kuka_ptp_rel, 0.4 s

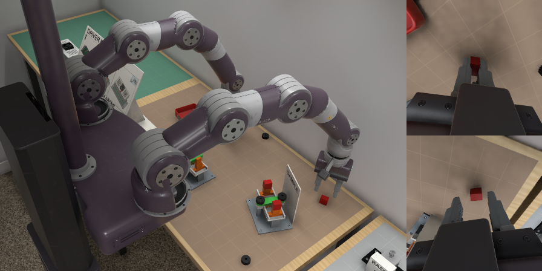R joints 11 65 14 57 0 44 -40, 571 -291 58, 0 1 -100, 47 -88 -1, 45. L joints -8 61 18 69 -1 31 55, 533 123 23, 1 1 -100, 73 -69 0, 15. Torso joints 824. Base. Camera -259 -756 1001, 47 60 -65, 80 -60 1

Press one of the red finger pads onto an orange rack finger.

R: PTP_REL {A1 0.01, A2 -0.09, A3 0.06, A4 0.11, A5 0.01, A6 -0.09, A7 -0.02}
L: PTP_REL {A1 -0.10, A2 -2.98, A3 0.25, A4 2.28, A5 0.33, A6 1.14, A7 -1.18}
L: GRIP(0.0)
